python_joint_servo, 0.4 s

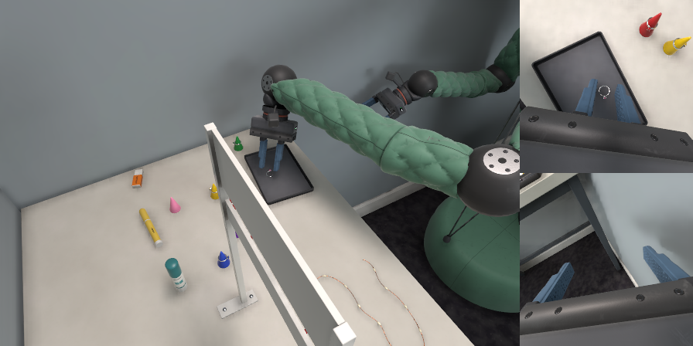R joints 4 16 -40 120 -5 -53 -150, 638 58 740, 78 41 -48, 41 -91 -12, 110. L joints 66 46 -73 86 -131 103 120, 873 439 843, 4 48 -88, 100 -9 -1, 29. Torso joints 666. Camera 690 1092 1506, 22 -67 -71, -97 -25 -5
right.servo_j([0.072, 0.283, -0.704, 2.093, -0.086, -0.928, -2.619])
right.gripper.move(0.110)
left.servo_j([1.150, 0.809, -1.274, 1.494, -2.290, 1.795, 2.090])
left.gripper.move(0.029)
torso.move(0.666)

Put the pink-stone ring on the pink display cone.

left.servo_j([1.139, 0.807, -1.279, 1.486, -2.297, 1.776, 2.084])
